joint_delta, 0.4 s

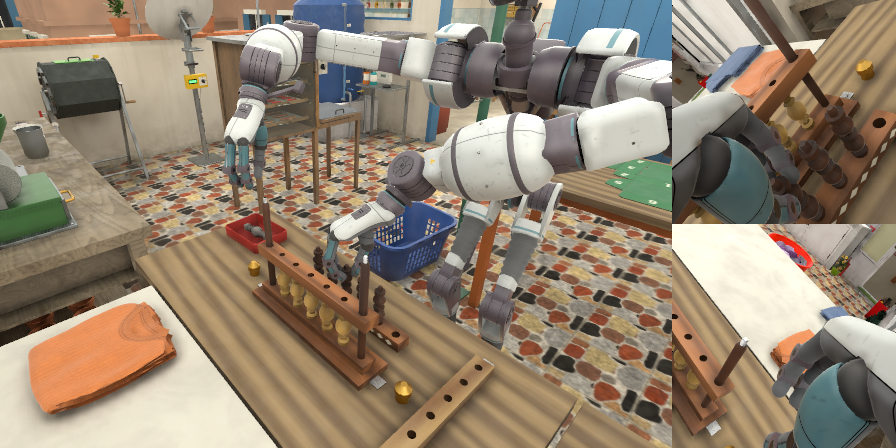R joints 136 66 -108 107 82 -52 25, 751 -324 275, 0 0 -100, 94 35 0, 37, tips 21 29 153, 34 87 155, 9 86 154. L joints 125 27 -117 112 40 -50 77, 701 -67 106, 11 1 -99, -85 52 -9, 11, tips 22 -42 152, 34 -72 154, 9 -74 154. Torso joints 437. Base. Camera 1247 396 623, -65 -59 -49, -67 74 0

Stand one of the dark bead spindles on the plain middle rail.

R504501502501501497500499t500500500i500500500m500500500 L538507512515547493479489t501489497i499506498m500506498 T498 B500500500
